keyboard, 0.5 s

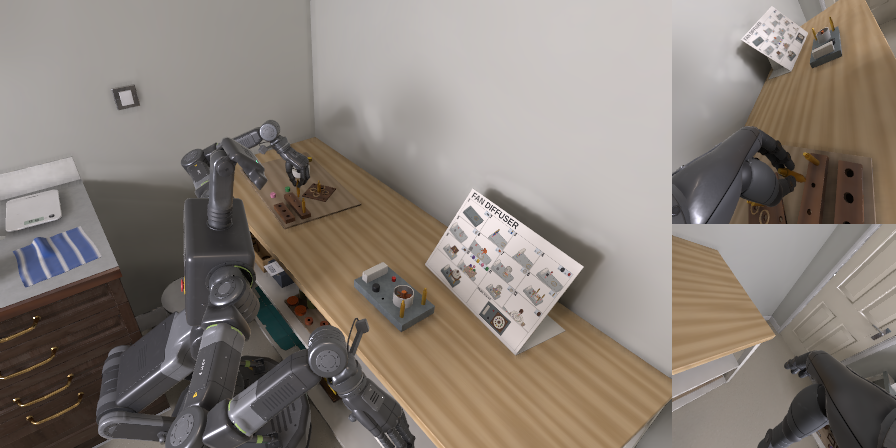R 78 849 478, 0 100 0, 87 0 -49, 96, tips 15 -12 123, 21 106 124, 4 106 125, -13 107 122, -28 104 102. L -153 897 1491, 0 100 0, -94 0 33, 5, tips 16 -35 124, 24 -54 125, 7 -55 125, -10 -40 61, -21 -40 55. Base. Camera 1033, -1 59 81, 100 1 0

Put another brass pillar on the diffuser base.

L> d68 r26 s87 e3 x5 thumb 0 -1 0 index 0 1 0 ring 0 -1 -2 little -1 -1 -3
